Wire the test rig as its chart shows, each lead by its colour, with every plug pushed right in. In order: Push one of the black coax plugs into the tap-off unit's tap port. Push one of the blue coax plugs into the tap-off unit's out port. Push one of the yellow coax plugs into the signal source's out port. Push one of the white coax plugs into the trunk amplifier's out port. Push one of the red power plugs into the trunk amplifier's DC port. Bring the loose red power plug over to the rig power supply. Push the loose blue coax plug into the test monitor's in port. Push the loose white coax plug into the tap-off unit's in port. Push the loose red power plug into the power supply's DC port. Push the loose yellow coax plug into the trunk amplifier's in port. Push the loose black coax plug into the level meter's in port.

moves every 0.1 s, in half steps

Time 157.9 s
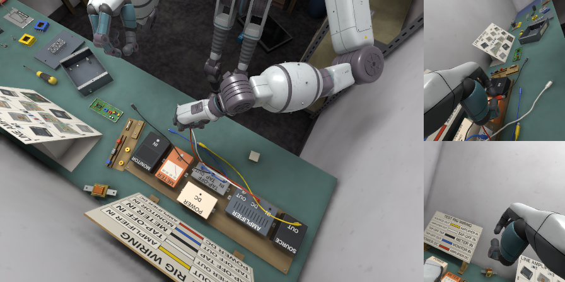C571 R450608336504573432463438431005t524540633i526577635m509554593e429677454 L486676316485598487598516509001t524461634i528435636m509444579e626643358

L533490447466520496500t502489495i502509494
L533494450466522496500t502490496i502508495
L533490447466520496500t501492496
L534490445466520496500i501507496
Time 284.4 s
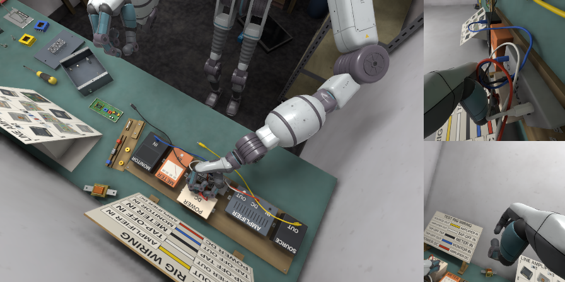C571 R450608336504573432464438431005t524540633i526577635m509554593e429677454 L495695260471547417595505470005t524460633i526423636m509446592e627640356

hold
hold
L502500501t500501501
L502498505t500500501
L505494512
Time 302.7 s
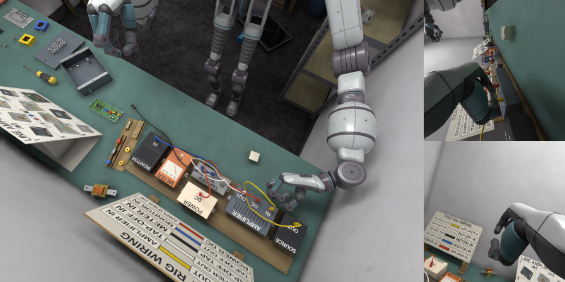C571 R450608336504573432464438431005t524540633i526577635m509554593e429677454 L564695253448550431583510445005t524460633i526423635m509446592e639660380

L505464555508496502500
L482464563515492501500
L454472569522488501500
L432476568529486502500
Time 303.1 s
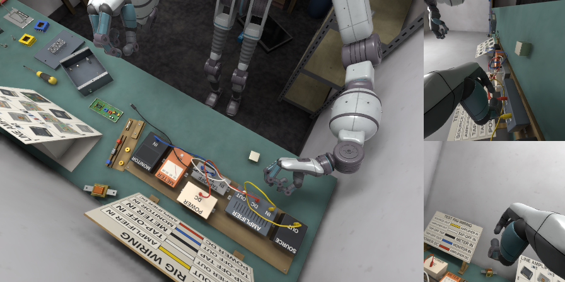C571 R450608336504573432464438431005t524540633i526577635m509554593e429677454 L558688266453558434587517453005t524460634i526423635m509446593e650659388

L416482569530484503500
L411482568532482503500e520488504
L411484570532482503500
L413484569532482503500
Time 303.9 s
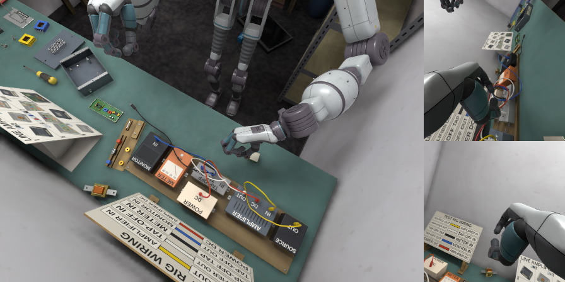C571 R450608336504573432463438431005t524540633i526577635m509554593e429677454 L523683295466583455594533490005t524460633i526423635m509446593e652656386

L413484569533480502500
L412486571535480503500
L411486568534482504500e431546497
L412490567532482503500e423550500
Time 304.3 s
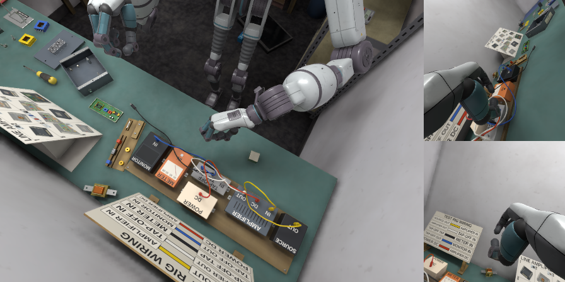C571 R450608336504573432463438431005t524540633i526577635m509554593e429677454 L506680309470591471593535511005t524460633i526423635m509446593e642663384

L413496562530482503500e419548502
L416504555529484502500e419544502
L417512549527484501500
L420524544524486502500
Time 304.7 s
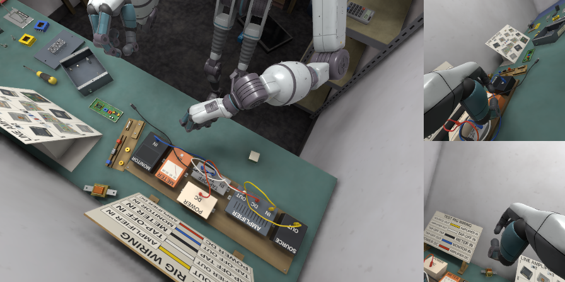C571 R450608336504573432463438431005t524540633i526577635m509554593e429677454 L489681321472595486591531528005t524460633i526423635m509446593e625672385

L420530539522488501500
L421534537520488501500
L422536536520488501500
L421536537520488501500
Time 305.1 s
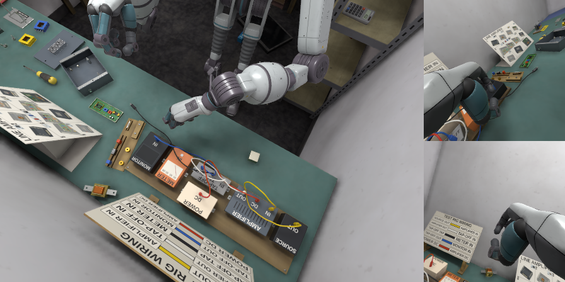C571 R450608336504573432463438431005t524540633i526577635m509554593e429677454 L472688329471596498588527540005t524460634i526423635m509446593e609679387

L422534536520486501500
L422534536520486501500
L424536537521488500500
L422536536521488500500
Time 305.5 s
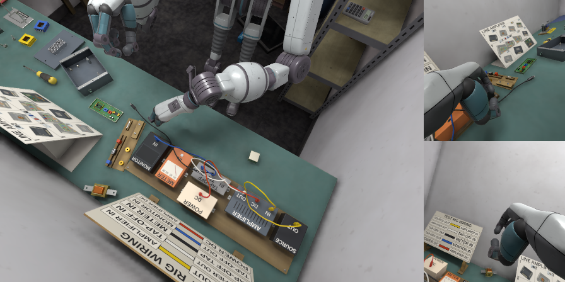C571 R450608336504573432463438431005t524540633i526577635m509554593e429677454 L457695337471595510583520551005t524460634i526423635m509446593e593684392

L422536536520488501500
L421536537521488502500e442506510
L421534537520486501500e460492486
L422534536520486501500e470478463
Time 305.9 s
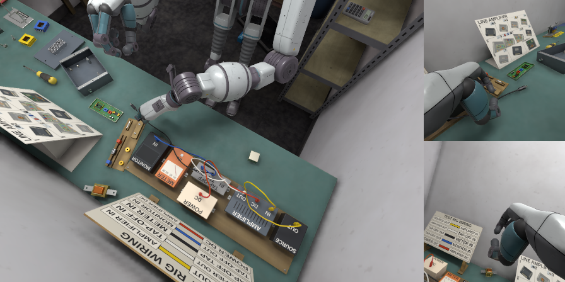C571 R450608336504573432463438431005t524540633i526577635m509554593e429677454 L440702345469593521578513561005t524460633i526423635m509446593e581685393

L428534534520488501500e469480470
L438530528517490502500e461492493
L451524524512492502500
L465518520509494500500
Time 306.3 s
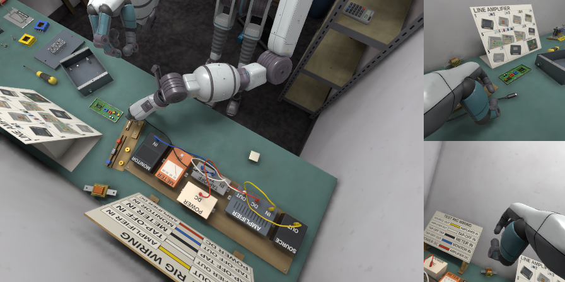C571 R450608336504573432463438431005t524540633i526577635m509554593e429677454 L428708351466590529574506567005t524460633i526423635m509446593e573683391

L481508510504496500500
L492502502502498501500
hold
hold
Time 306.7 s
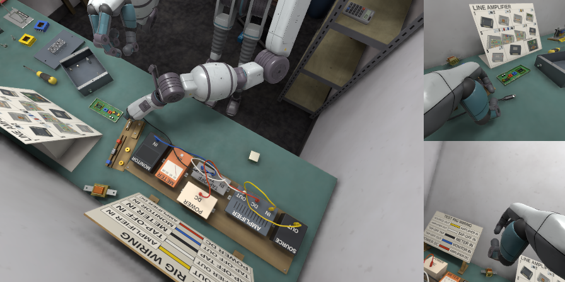C571 R450608336504573432463438431005t524540633i526577635m509554593e429677454 L426709351466589530573505568005t524460633i526423635m509446593e570684392

hold
L494506508
L485512515500498500500
L475520525
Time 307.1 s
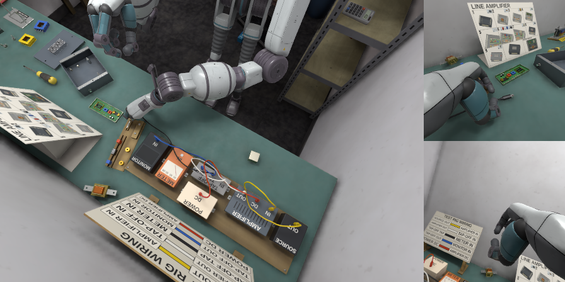C571 R450608336504573432463438431005t524540633i526577635m509554593e429677454 L424710353466589530572505569005t524460633i526423635m509446593e569684393

L468526531499498502500
L471530530499498502500
L479532523500498500500
L487524511500498500500
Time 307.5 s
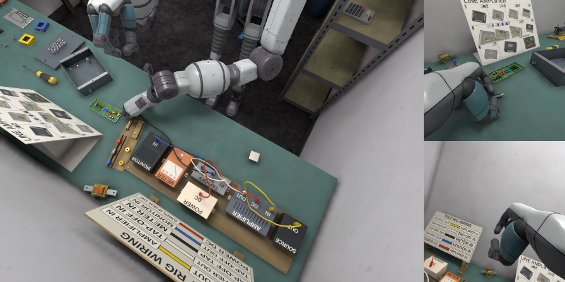C571 R450608336504573432463438431005t524540633i526577635m509554593e429677454 L419716359465589530572505570005t524460633i526423635m509446593e565686398

L496518503
L500510500
hold
hold
Lt498500501i500502500
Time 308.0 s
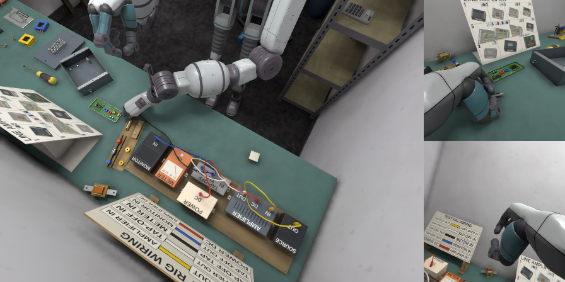C571 R450608336504573432464438431005t524540633i526577635m509554593e429677454 L419717359465589529571505570004t525459632i526423635m509446593e565686399

Lt499497501i501505500
hold
Lt499497501i500505500
Lt499497501i500505500
Lt499501500i500501499
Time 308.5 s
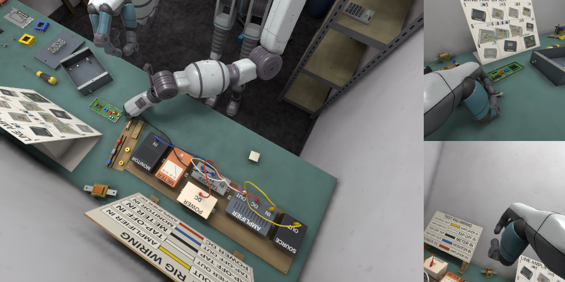C571 R450608336504573432464438431005t524540633i526577635m509554593e429677454 L419716359465589529571505570000t525457633i527429636m509446593e565686399

Lt499497498i501503497m500500497
Lt499494497i501506496m500501496
Lt500493497
Lt500493498i501507497m500500496
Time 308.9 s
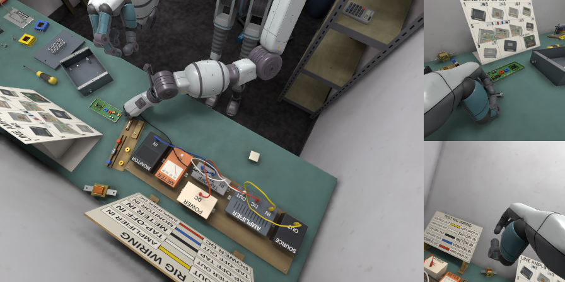C571 R450608336504573432463438431005t524540633i526577635m509554593e429677454 L419717359465589529571505570000t525457631i527430634m509447589e565687399

Lm500500496
Lm500500496
Lt500492498m500500496
Li501507497m500500496
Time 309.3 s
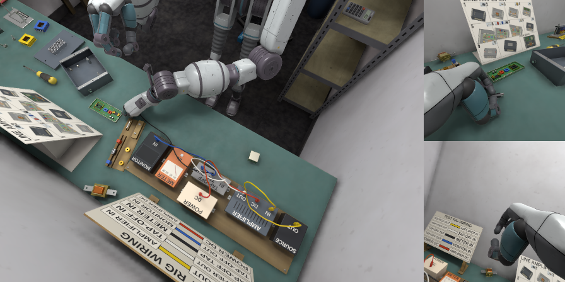C571 R450608336504573432464438431005t524540633i526577635m509554593e429677454 L419717359465589529571505570000t525457632i527430634m509446584e565687399

L501502498t500489496i502509496m500500496
L501496498498502499500i502510495m500499497
L501482498494504499500t500488495i502511494m500499498
L505464496488508496500t501490496i502510495m500499498
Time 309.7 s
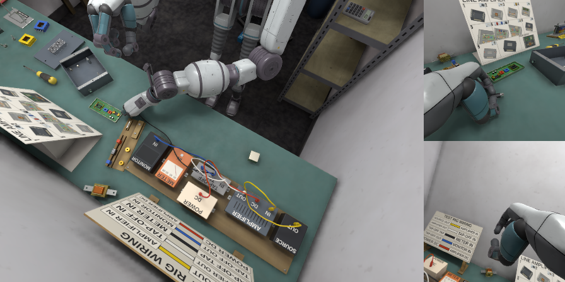C571 R450608336504573432463438431005t524540633i526577635m509554593e429677454 L419715359466590528572506569000t524456632i527430635m509446580e565686398

L515448492484512496500t501494497i501507497m500499498
L527438487479516493500t501495498i501505498
L537434481474518493500i501506498
L544432476471522491500t501493497i501507496e538466437
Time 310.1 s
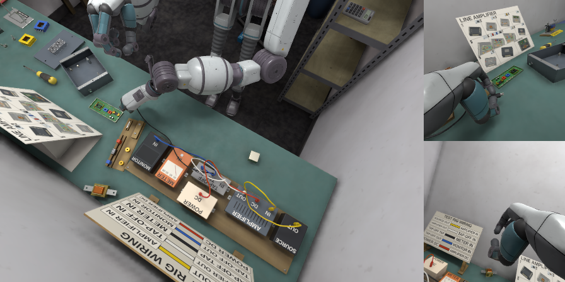C571 R450608336504573432464438431005t524540633i526577635m509554593e429677454 L424704356471594518579513560000t525456633i527430636m509445578e569683391

L549432472471524491500t501492497i501508496
L552432471470524489500t501491496i501509495
L552436471470522489500t502489495i502510494
L552440471469522490500t502488494i502511493
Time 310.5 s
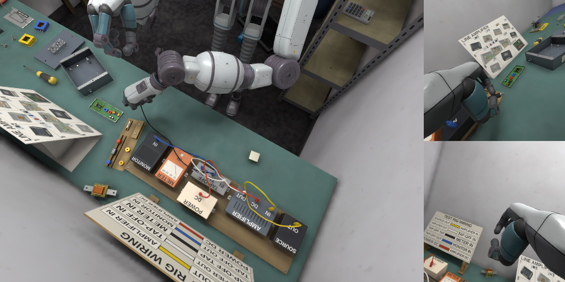C571 R450608336504573432464438431005t524540633i526577635m509554593e429677454 L434691349480598500588518543000t524456633i527430636m509445578e577675378

L551450468471524491500
L551462464471524491500
L551470459470522489500
L552478457470522489500t501490496i502510495
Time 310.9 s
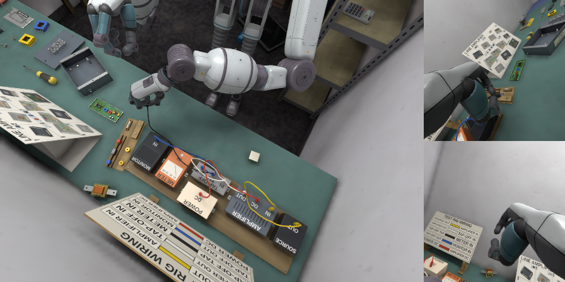C571 R450608336504573432464438431005t524540633i526577635m509554593e429677454 L444683343484597484594520527000t525455633i527430635m509445578e587667369

L552480457469522490500t501494498i501506497m500499500
L553484456471524491500t501495498
L552486457471524491500i501505497
L551484455469522490500i501506497
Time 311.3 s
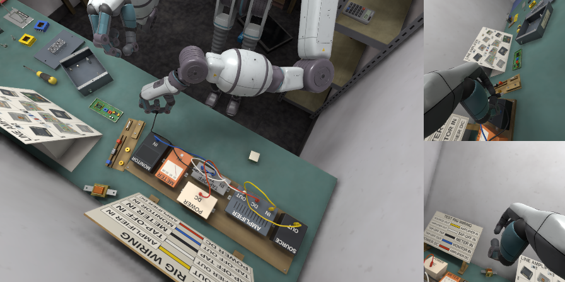C571 R450608336504573432463438431005t524540633i526577635m509554593e429677454 L456678332486592463599516504000t525456633i527430636m509444578e599659362

L550486457469522490500i501505497
L552486457469522490500
L553486456469522490500
L552490453471522491500e560450480
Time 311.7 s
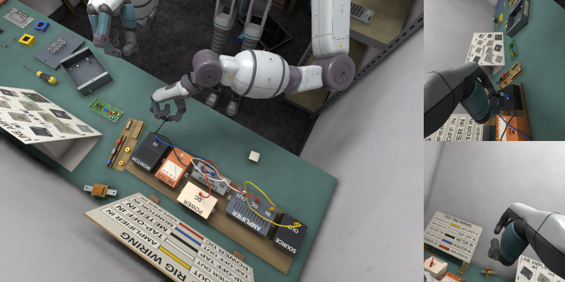C571 R450608336504573432463438431005t524540633i526577635m509554593e429677454 L466675323485582445599508486000t525456633i527430636m509444578e611651358

L551500448471522491500
L548508439471522491500
L542524438472520489500
L534534436475518491500
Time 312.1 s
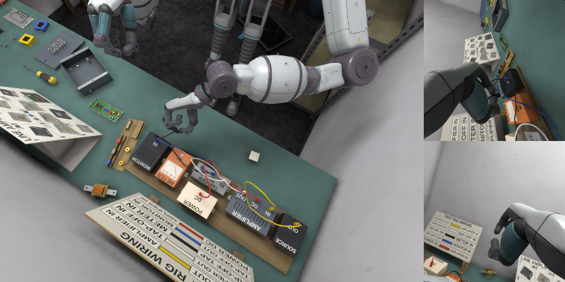C571 R450608336504573432464438431005t524540633i526577635m509554593e429677454 L476676310481571432595497470000t525456633i527430635m509444578e622642356

L522542446479516493500
L511542454484512496500
L503534468488508498500
L499526481
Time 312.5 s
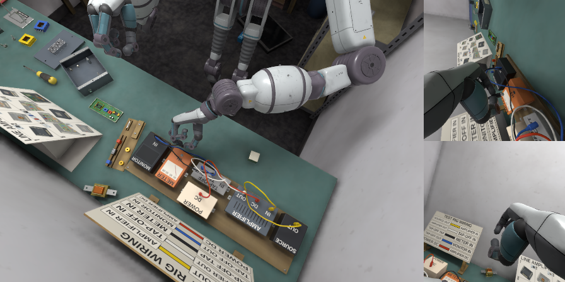C571 R450608336504573432463438431005t524540633i526577635m509554593e429677454 L479684301477563426592490463000t525456633i527430635m509444578e624640356

L498514492496502498500
hold
hold
hold
hold
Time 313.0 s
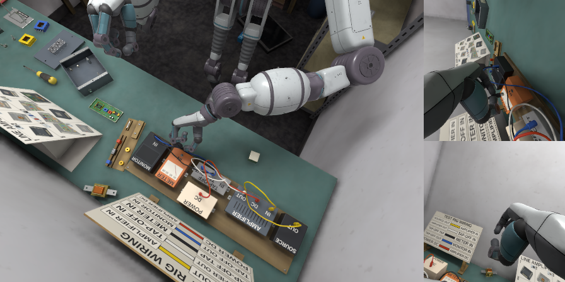C571 R450608336504573432463438431005t524540633i526577635m509554593e429677454 L479685300477562425592488462000t525456633i527430635m509444578e624641356

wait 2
L498512499
L496522500
L492532498503500499500
L491532495
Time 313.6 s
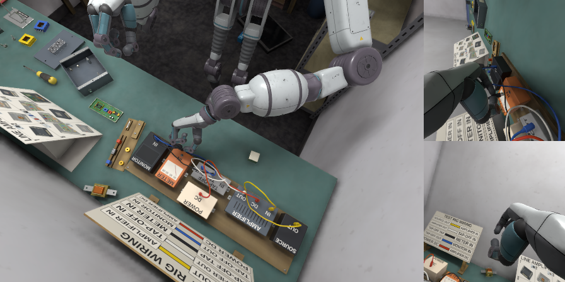C571 R450608336504573432463438431005t524540633i526577635m509554593e429677454 L478689299477562425592489462000t525456633i527430635m509444578e623642356

L492526494501500498500
L494516494
hold
L498502499
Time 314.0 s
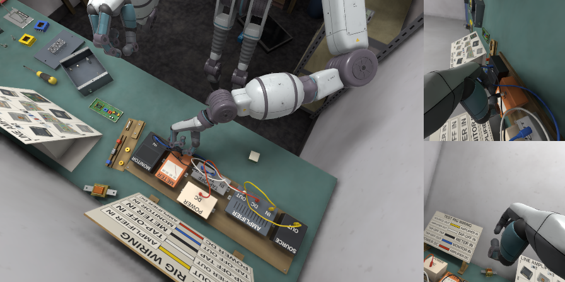C571 R450608336504573432463438431005t524540633i526577635m509554593e429677454 L476693298477563425592488462000t525456633i527430635m509444578e621643356

hold
hold
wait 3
L500506500
L501510498
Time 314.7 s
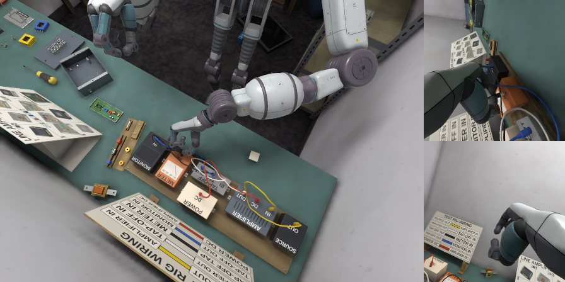C571 R450608336504573432463438431005t524540633i526577635m509554593e429677454 L476693298477563425592488462000t525456633i527430635m509444578e620644356

L497512496
L492508494
L490508493
L492508494499500502500
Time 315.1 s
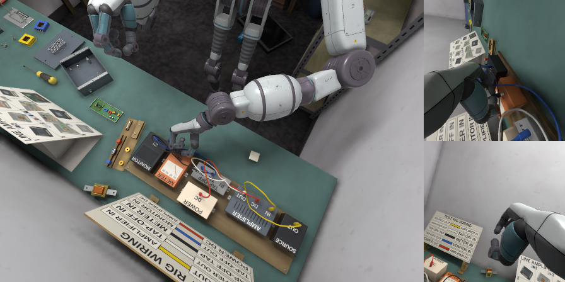C571 R450608336504573432463438431005t524540633i526577635m509554593e429677454 L475695297477563426592488462000t525456633i527430635m509444578e619644356

L494506494495500504500
L496506498494500506500
L500504500491500513500
L502506501486500518500
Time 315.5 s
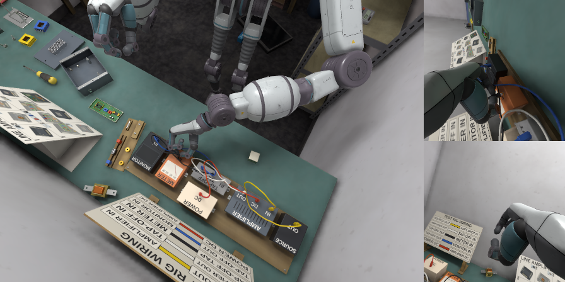C571 R450608336504573432463438431005t524540633i526577635m509554593e429677454 L474696296474559423592491462000t525456633i527430635m509444578e619647358

L505508503482500522500t500493497i501507497
L507508504481498524500t501492496i502509496
L508508506480498525500t501491496i502510495
L508508506478500524500t501489495i502511494
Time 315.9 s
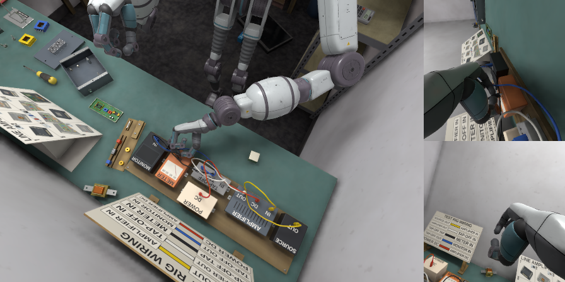C571 R450608336504573432463438431005t524540633i526577635m509554593e429677454 L475696297466544417593501463000t524456633i528430636m509444578e623658369

L508508506480500521500t501488494i502512493
L507508504482500520500
L507508504486500518500
L507508504492498511500
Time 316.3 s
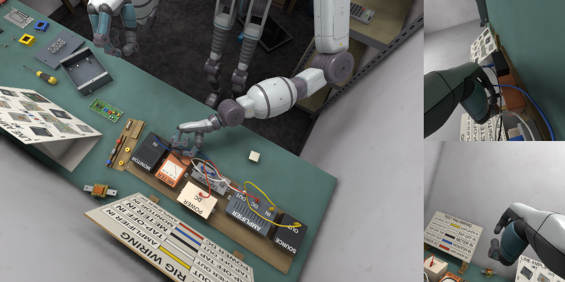C571 R450608336504573432463438431005t524540633i526577635m509554593e429677454 L476696298461529413592510462000t524455633i527430636m509444578e624669381

L504506502503498499500
L500504500516500486500
L497500496526500480500
L499502497526500480500
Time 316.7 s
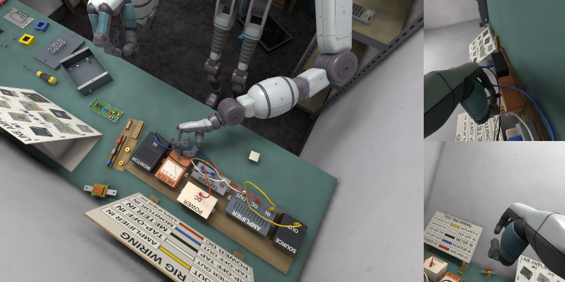C571 R450608336504573432463438431005t524540633i526577635m509554593e429677454 L476696298463539415593508463000t523455633i527430636m509444578e625664375

L502504501518500487500
L504504502508502493500
hold
hold
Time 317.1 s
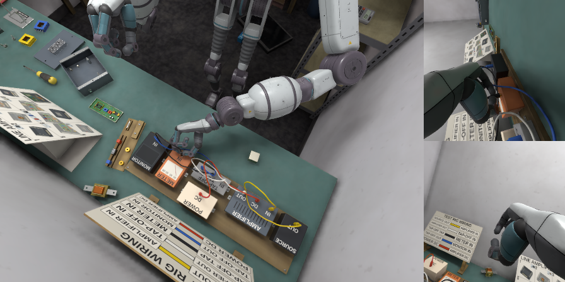C571 R450608336504573432463438431005t524540633i526577635m509554593e429677454 L476697298465547419593505463000t523455633i527430636m509444578e625657368

hold
L504508502t503486493i503515491
L504512500t503485493i503516491
L504516500
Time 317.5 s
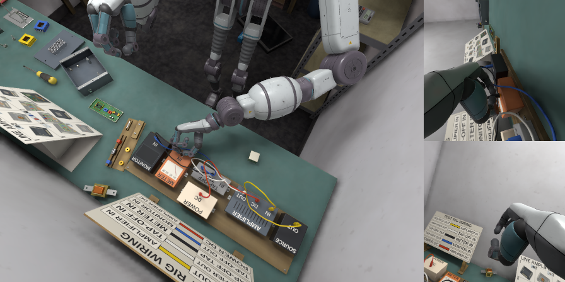C571 R450608336504573432463438431005t524540633i526577635m509554593e429677454 L476697298465547419593506463000t522454633i530429637m509444578e626657369

L503518499
L505518496
L506518494
hold
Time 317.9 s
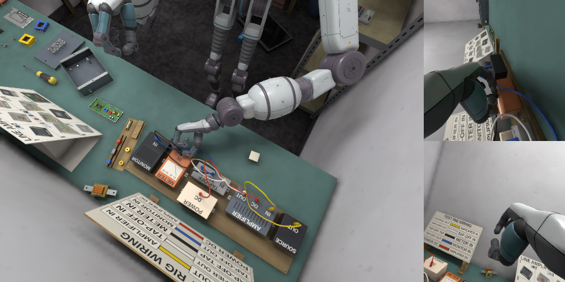C571 R450608337504573432463438431005t524540633i526577635m509554593e429677454 L476698299465547419593506463000t521453632i533429638m509444578e625658369

hold
L507512495
L507508495
Lt505486493i498518489
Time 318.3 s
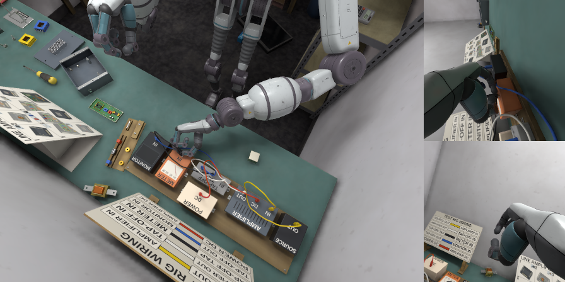C571 R450608336504573432463438431005t524540633i526577635m509554593e429677454 L476699299465548420593507463000t521453632i533429638m509444578e625658369

hold
L506504494
hold
hold
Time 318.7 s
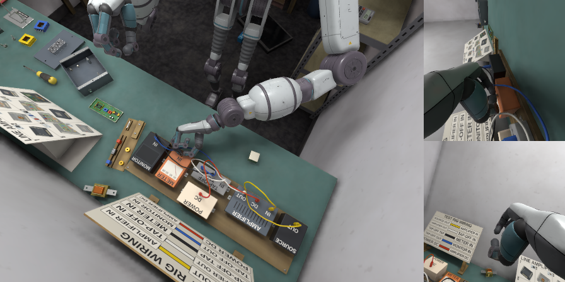C571 R450608336504573432464438431005t524540633i526577635m509554593e429677454 L477699298465548419593506463000t523453633i526428639m509444578e626657369

hold
Lt502487493i504518488m500501502
Lt501495497i502509492m500501506
Lt501505500i500498496m500500509
Lt500508501i499494497m500501512
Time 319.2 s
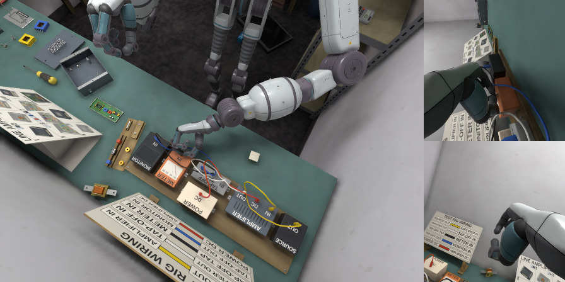C571 R450608336504573432463438431005t524540633i526577635m509554593e429677454 L477699298465548419593505463000t524455632i527427636m509445585e626657369

Lt500508501i499494498m500501509
Lt500505501i499494500m500501505
Lm500500502
Li500498500
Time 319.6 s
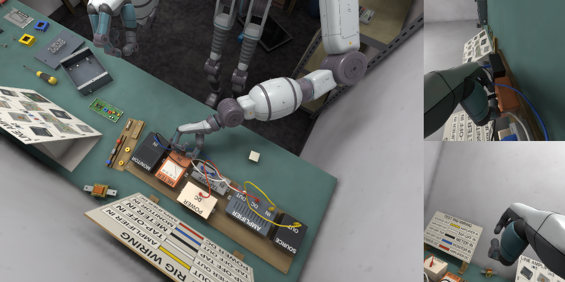C571 R450608336504573432463438431005t524540633i526577635m509554593e429677454 L477699298465547419593505463008t524462634i526420635m509446593e626657369

hold
Lt500499500
L497496501i500501500
L499492502
L496486498
L497482494i500501500
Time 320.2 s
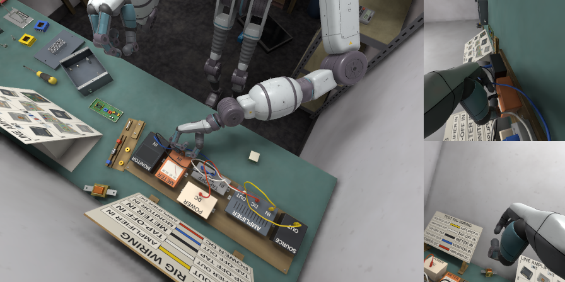C571 R450608336504573432463438431005t524540633i526577635m509554593e429677454 L477698298465547419593505463007t524461634i526421635m509446593e626657368

L494480490
L493484487
L494490490
hold
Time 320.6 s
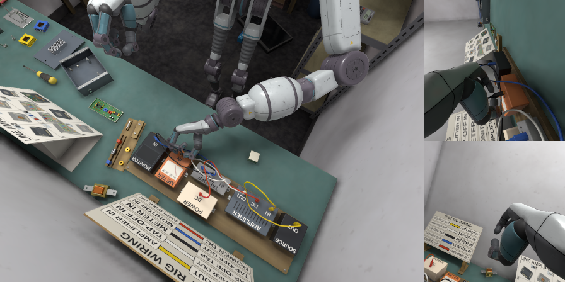C571 R450608336504573432463438431005t524540633i526577635m509554593e429677454 L475694296465547419593505463007t524461634i526422635m509446593e625654366

hold
hold
Lt500497500i500503501
L502500501t500496500i501504501
Li501505500
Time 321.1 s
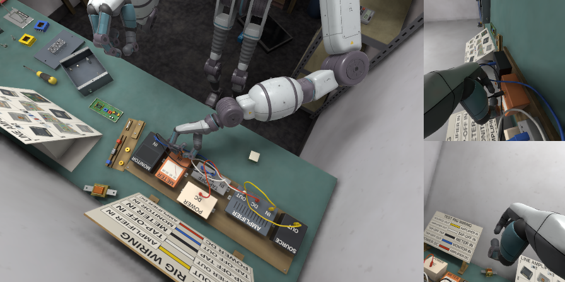C571 R450608336504573432463438431005t524540633i526577635m509554593e429677454 L476694296465547419593505463003t524459634i527425636m509446593e625654366

Lt500501500i501506500
Li500505500
Li500505500
Li500505500
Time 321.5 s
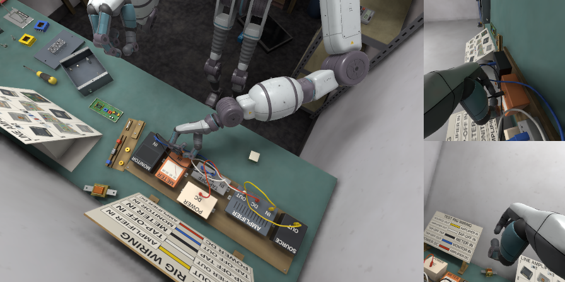C571 R450608336504573432463438431005t524540633i526577635m509554593e429677454 L476694296465547419593505463001t524460634i527431636m509446593e625654366

Li501505500
Lt500496498i500503498m500500499
Lt501492497i501505496m500500496
Lt501488496i502507495
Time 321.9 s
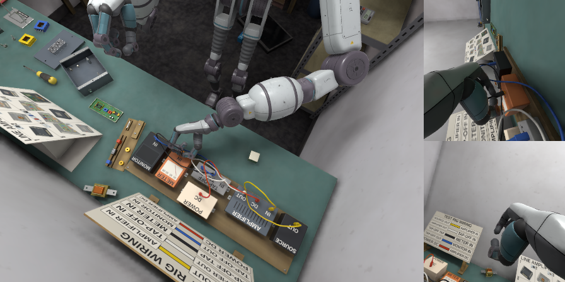C571 R450608336504573432463438431005t524540633i526577635m509554593e429677454 L476694296465547419593505463000t524458633i528433635m509445591e625654366

Lt501488496i502509496m500500496
Li502509496m500500496
Li501510495m500500496
Lt501488495i501512494m500500496
